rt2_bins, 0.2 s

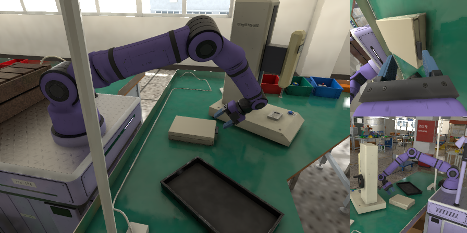R 768 235 97, -73 3 -69, 69 -2 -73, 61. Camera 719 -629 614, -17 84 -51, 98 20 0

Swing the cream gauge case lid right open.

0 128 128 128 128 128 128 91
